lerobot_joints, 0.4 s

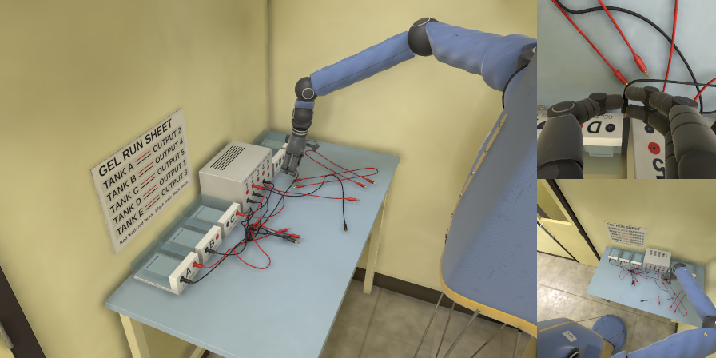R joints 83 53 -110 84 -56 -5 25, 828 -489 54, 15 2 -99, -9 100 1, 2, tips 0 -16 160, 15 7 161, -15 10 161. Torso joints 902. Base. Camera 136 843 1016, 43 -71 -55, -86 -51 -2
{"j1.pos": 82.8, "j2.pos": 53.5, "j3.pos": -109.7, "j4.pos": 83.8, "j5.pos": -56.2, "j6.pos": -5.3, "j7.pos": 25.2, "grip.pos": 1, "thumb_x.pos": 0.0, "thumb_y.pos": -15.9, "thumb_z.pos": 160.1, "index_x.pos": 15.2, "index_y.pos": 6.9, "index_z.pos": 161.0, "middle_x.pos": -15.2, "middle_y.pos": 10.3, "middle_z.pos": 160.5, "t1.pos": 902.5, "forward.pos": 0.0, "left.pos": 0.0, "turn_left.pos": 0.0}

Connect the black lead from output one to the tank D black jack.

{"j1.pos": 82.0, "j2.pos": 51.6, "j3.pos": -109.4, "j4.pos": 77.3, "j5.pos": -55.3, "j6.pos": -2.9, "j7.pos": 21.7, "grip.pos": 0, "thumb_x.pos": 0.0, "thumb_y.pos": -5.0, "thumb_z.pos": 153.5, "index_x.pos": 15.2, "index_y.pos": -1.9, "index_z.pos": 155.8, "middle_x.pos": -15.2, "middle_y.pos": 1.5, "middle_z.pos": 155.6, "t1.pos": 902.6, "forward.pos": 0.0, "left.pos": 0.0, "turn_left.pos": 0.0}
